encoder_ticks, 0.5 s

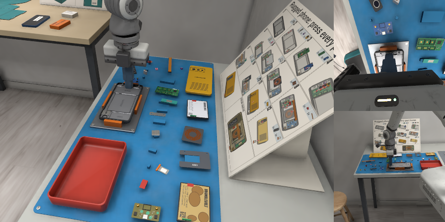R joints -31 46 105 0 29 -42, 513 267 33, 0 0 -100, 95 -30 0, 0. Torso joints 545. Camera 502 -311 407, 17 75 -64, 98 -18 5
1700,2573,3244,2043,2374,1575,0,545

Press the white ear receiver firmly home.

1697,2565,3245,2043,2382,1579,0,545
